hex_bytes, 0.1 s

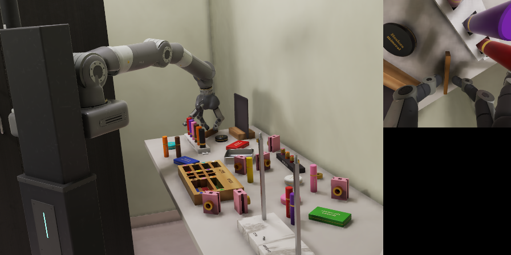R 49 549 2183, 5 98 21, -86 -6 51, 21, tips 0 -24 176, 30 125 157, 0 21 178, -30 124 157. Base. Camera 593, -2 24 97, 100 8 0

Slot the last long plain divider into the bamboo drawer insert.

804800815800800800DC6800800800800800800800800800800800800800800800
